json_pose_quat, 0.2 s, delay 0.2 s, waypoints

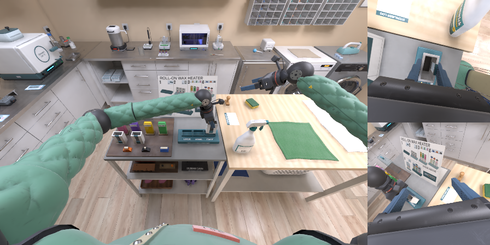R 783 -336 1262, 54 59 -60, 71 -71 -6, 110. L 706 -169 1040, 0 -38 -93, -100 -1 0, 36. Base. Camera 145 -6 1671, 67 2 -74, 2 -100 0
{"right": {"position": [0.783, -0.336, 1.262], "rotation": [0.196, -0.832, -0.329, -0.400], "gripper": 0.110}, "left": {"position": [0.706, -0.169, 1.040], "rotation": [0.136, 0.698, -0.690, 0.135], "gripper": 0.036}, "base": [0.000, 0.000, 0.000]}

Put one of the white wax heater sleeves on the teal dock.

{"right": {"position": [0.783, -0.335, 1.262], "rotation": [0.195, -0.832, -0.330, -0.401]}, "left": {"position": [0.707, -0.173, 1.035], "rotation": [0.137, 0.700, -0.687, 0.140], "gripper": 0.024}}
